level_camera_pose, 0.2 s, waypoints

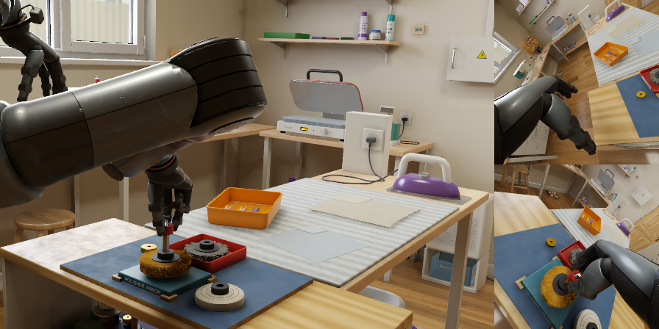R -143 327 1021, 0 100 -1, 30 1 95, 19, tips 17 29 123, 25 65 124, 6 65 124, -14 43 56. L -419 98 1145, 0 100 0, -30 0 -95, 96, tips 17 13 122, 29 -106 123, 6 -107 125, -18 -107 121. Camera 1291, 1 19 98, 100 -4 0
R464582505500600499530501595019t500500500i500500500m500500500r500500500 L395525536500600500470500405096t500500500i500500500m500500500r500500500

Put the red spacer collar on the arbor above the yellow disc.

R464582505500600499531501595004t501510498i500495498m500495499r500499501
